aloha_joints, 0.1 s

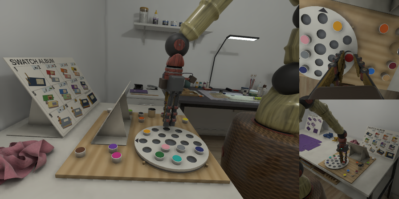R joints -24 2 33 107 0 38 -15, 451 186 69, 0 0 -100, 62 -78 0, 26. Torso joints 134. Base. Camera 334 701 299, 35 -89 -28, -92 -38 8
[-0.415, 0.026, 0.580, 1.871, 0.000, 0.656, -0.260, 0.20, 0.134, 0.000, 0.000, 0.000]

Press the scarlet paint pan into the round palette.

[-0.416, 0.028, 0.581, 1.870, 0.001, 0.655, -0.259, 0.13, 0.134, 0.000, 0.000, 0.000]
